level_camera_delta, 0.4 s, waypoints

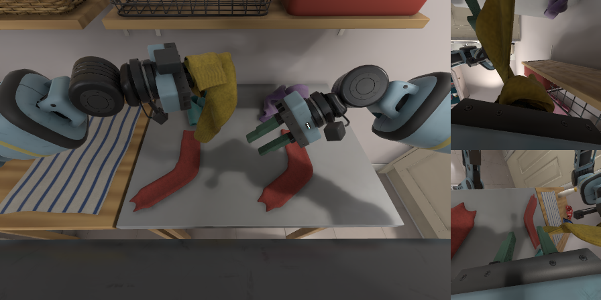R 75 321 235, -80 58 -18, -60 -79 10, 44. L -6 188 309, 94 7 34, -32 -24 92, 3. Base. Head 0 56. Camera 467, 0 83 56, 100 0 0

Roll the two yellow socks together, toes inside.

R491508507469512504503 L500500500500500500497 B500500500 E500499
